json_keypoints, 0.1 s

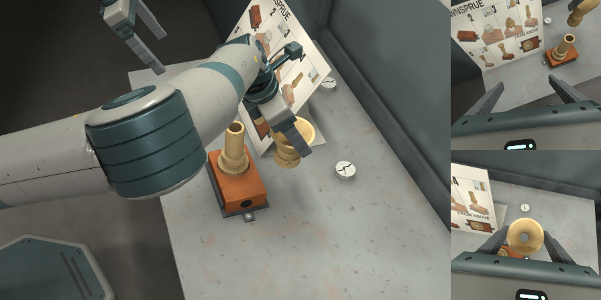R 693 -375 228, 48 -13 -87, -26 -97 0, 92. L 577 -13 255, 43 -25 -86, -50 -87 0, 124. Camera 194 -828 942, 38 53 -76, 83 -56 2
{"right": {"points": [635.2, -359.0, 331.8, 708.0, -320.4, 227.9, 678.7, -429.0, 227.9]}, "left": {"points": [525.2, 17.2, 358.2, 541.3, -75.6, 254.7, 613.5, 48.9, 254.4]}}

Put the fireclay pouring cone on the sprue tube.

{"right": {"points": [610.8, -311.9, 372.5, 682.1, -278.1, 268.7, 655.6, -376.7, 268.6]}, "left": {"points": [525.1, 17.5, 358.5, 541.2, -75.2, 255.0, 613.4, 49.2, 254.7]}}
